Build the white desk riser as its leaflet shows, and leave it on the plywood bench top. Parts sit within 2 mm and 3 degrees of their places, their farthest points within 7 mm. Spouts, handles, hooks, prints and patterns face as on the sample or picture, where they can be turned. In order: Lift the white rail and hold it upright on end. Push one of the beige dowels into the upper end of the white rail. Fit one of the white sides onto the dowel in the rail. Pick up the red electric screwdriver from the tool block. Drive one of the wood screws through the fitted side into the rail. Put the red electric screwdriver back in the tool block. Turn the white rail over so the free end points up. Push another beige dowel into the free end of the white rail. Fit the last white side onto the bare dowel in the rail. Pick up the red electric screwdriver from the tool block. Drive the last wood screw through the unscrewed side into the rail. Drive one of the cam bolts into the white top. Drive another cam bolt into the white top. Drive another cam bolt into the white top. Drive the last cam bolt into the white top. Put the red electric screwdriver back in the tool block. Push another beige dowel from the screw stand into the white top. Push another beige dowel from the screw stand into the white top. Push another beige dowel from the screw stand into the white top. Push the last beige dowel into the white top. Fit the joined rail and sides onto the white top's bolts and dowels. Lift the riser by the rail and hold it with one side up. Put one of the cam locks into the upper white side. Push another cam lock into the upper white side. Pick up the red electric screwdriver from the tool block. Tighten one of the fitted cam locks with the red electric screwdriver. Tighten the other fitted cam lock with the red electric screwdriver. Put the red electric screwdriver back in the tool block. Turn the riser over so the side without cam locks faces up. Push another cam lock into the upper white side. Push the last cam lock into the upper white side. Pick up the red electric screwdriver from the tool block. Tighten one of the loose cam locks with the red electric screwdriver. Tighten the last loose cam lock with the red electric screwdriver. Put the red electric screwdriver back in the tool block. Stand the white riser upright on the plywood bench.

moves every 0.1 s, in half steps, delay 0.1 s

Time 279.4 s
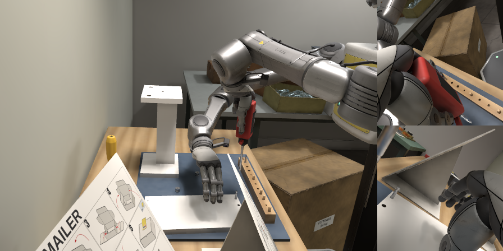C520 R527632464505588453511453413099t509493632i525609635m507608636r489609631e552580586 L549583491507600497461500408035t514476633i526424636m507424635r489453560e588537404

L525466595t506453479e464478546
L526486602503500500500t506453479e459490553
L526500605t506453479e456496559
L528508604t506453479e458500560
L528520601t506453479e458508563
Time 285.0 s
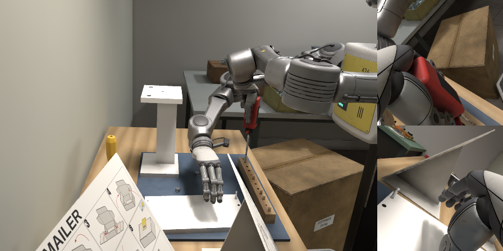C520 R527632464505588453511453413099t509493632i525609635m507608636r489609631e552581586 L561596535506600498461501408035t514476633i526424636m507424635r489453560e570541431

hold
hold
hold
hold
hold
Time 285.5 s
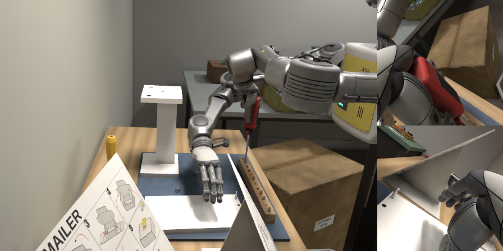C520 R527632464505588453511453413099t509493632i525609635m507608636r489609631e552581586 L561596535506600498461501408035t514476633i526424636m507424635r489453560e570541431

hold
hold
hold
L500502497
L500500497
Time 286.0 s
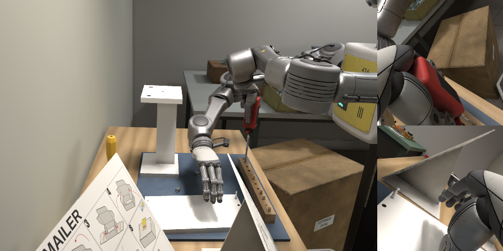C520 R527632464505588453511453413099t509493632i525609635m507608636r489609631e552581586 L561596535506600498461501408035t514476633i526424636m507424635r489453560e570541431

L500494500
L500488500
L500482500
L501476499e503482497
L501470499
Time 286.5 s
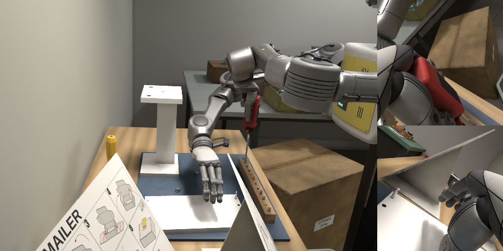C520 R527632464505588453511453413099t509493632i525609635m507608636r489609631e552581586 L561594535507600498461501408035t514476633i526424636m507424635r489453560e570539430

L500466500
L500456500
L499446499
L497434486500496500500
L495424472500492500500e519460476
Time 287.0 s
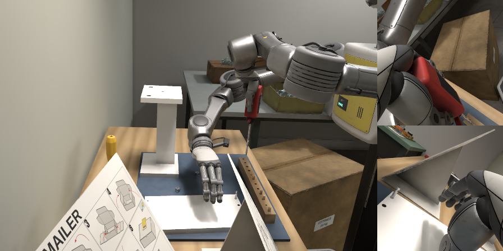C520 R527632464505588453511453413099t509494632i525609635m507608636r489609631e552581586 L561583534506600498461501408035t514476633i526424636m507424635r489453560e571533430

L494416456500490500500e529456461
L491414445501486499500e535456455
L490412438501484499500t510452479e539458454
L490412435500484500500e540460456
L488414436499486499500e540462461
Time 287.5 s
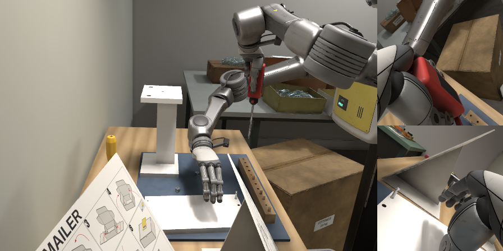C520 R527632464505588453511453413099t509493632i525609635m507608636r489609631e552581586 L559562521506600500472502404035t514476633i526424636m507424635r489453560e581521418

L484418437499486499500
L470434437499484499500
L452454435499484499500
L432478432500484500500
L421492432500484500500e506508489
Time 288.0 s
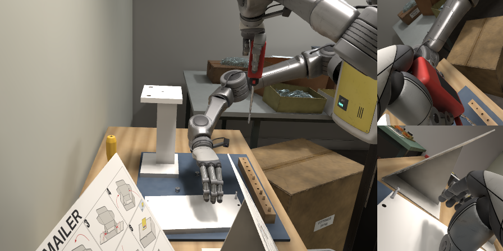C520 R527632464505588453511453413099t509493632i525609635m507608636r489609631e552581586 L551545505507600500486501401035t514476633i526424636m507424635r489453560e588517410

L416500433499484499500e501508496
L415498432497484500500e496508501
L415500432499484501500e491508505
L414500433499484501500
L414502433499484501500t511452478
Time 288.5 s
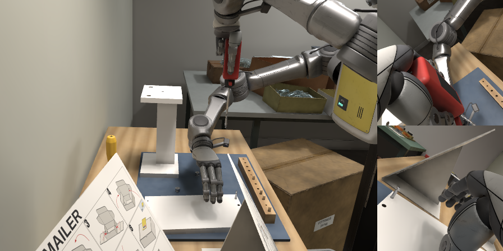C520 R527632464505588453511453413099t509493632i525609635m507608636r489609631e552581586 L530545487507600502500502400035t514476633i526424636m507424635r489453560e588519410

L415506438499484501500t511452478
L420522449499484501500t511452478
L426542463499484501500t511452478e476518524
L431564477499484501500t511452478
L435580487499484501500t511452478
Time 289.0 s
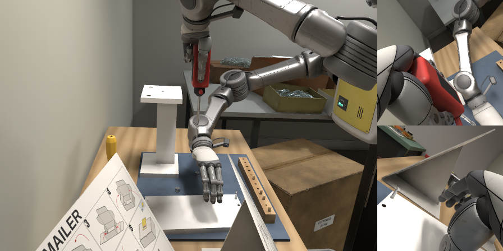C520 R527632464505588453511453412099t509493632i525609635m507608636r489609631e552580586 L509551473507600503514502401035t514476633i526424636m507424635r489453560e583523415

L435588493499484501500t511452478
L435590496499484501500t511452478
L436590495499484501500t511452478e465542536
L439590495499484501500t512452478e470542538
L439588495499484501500t512452478e467544546
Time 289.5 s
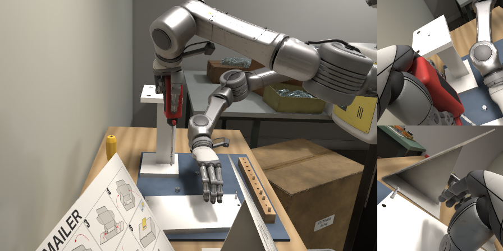C520 R527632464505588453511453412099t509493632i525609635m507608636r489609631e552580586 L493573471507600504528502404035t514476633i526424636m507424635r489453560e575535421

L442586497499486501500t512452478e469546552
L453578498499490501500t512452478e472542549
L469564499499492501500t512452478e481536538
L486544500t512452478e487528524
L497526503t512452478e491518514
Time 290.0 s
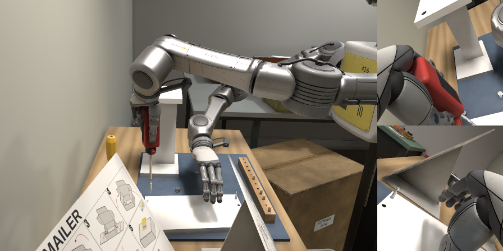C520 R527632464505588453511453413099t509493632i525609635m507608636r489609631e553580586 L481591470507600504537501407035t514476633i526424636m507424635r489453560e570543430

L499508501t512452478e496504507
Re514538497 Lt512452478e494502508
L501498501t512452478
Lt512452478m498526488
Lt512452478
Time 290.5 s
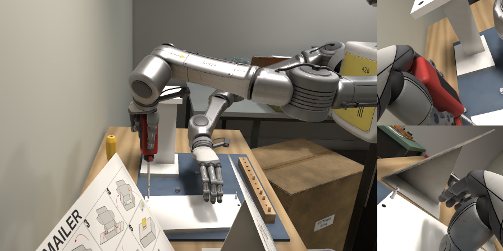C520 R527632464505588453511453413099t509493632i525609635m507608636r489609631e552580586 L481595470506600504538501407035t514476633i526424636m507424635r489453560e570545430

L503502503500500503500t512452478
L503504503t512452478i496525491
L501506501t512452478
L501504501t512452478
Lt512452478
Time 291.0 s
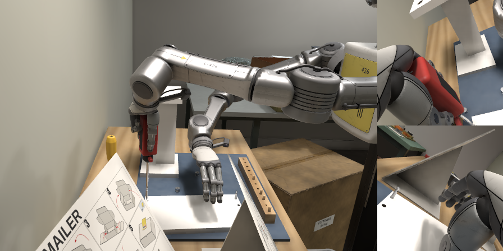C520 R527632464505588453511453413099t509493632i525609635m507608636r489609631e552580586 L480596470505600504538502407035t514476633i524424636m506424635r489453560e570545429

Lt512452478
Lt512452478
L501498501t512452478
Lt512452478
Lt512452479m500525489
Lt511452479
L504498501t511452478
Lt511452478
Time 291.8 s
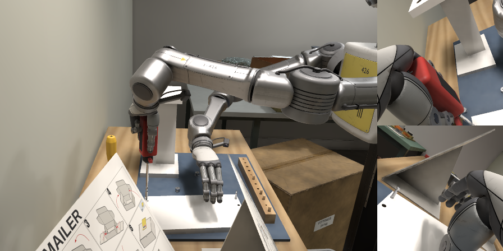C520 R527632464505588453511453413099t509493632i525609635m507608636r489609631e552580586 L481597470505600504538502407035t514476633i524424636m506424635r489453560e570546429

Lt511452478m499525488
Lt511452478
Lt511452479
Lt511452479m501525489
hold
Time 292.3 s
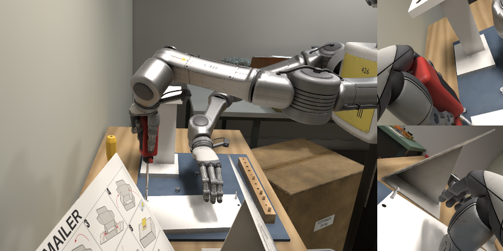C520 R527632464505588453511453413099t509493632i525609635m507608636r489609631e552580586 L481597470505600504538502407035t514476633i524424636m504425635r489453560e570546429

L504500501
L506500503
L506502503
L503504503
L501506501
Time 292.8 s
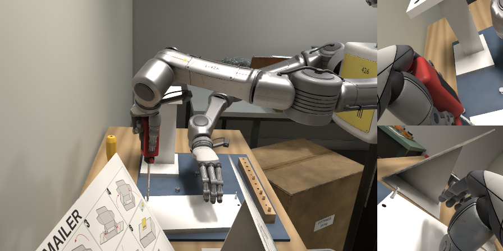C520 R527632464505588453511453413099t509493632i525609635m507608636r489609631e552580586 L482598471505600504538502407035t514476633i524424636m506424635r489453560e571546428

L501504501
hold
hold
hold
L501500499
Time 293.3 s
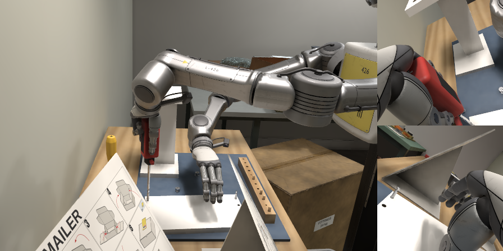C520 R527632464505588453511453413099t509493632i525609635m507608636r489609631e552580586 L482598471505600504538502407035t514476633i524424635m506424635r489453560e571547428

L501504499
L501508499
L501510501
L501512501
L500510500
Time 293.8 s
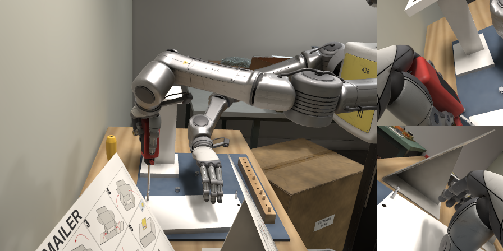C520 R527632464505588453512453413099t509493632i525609635m507608636r489609631e552581586 L482599471505600504538502407035t514476633i524424635m506424635r489453560e571547428

L501506499
L503504500
L501500501
hold
L501500501
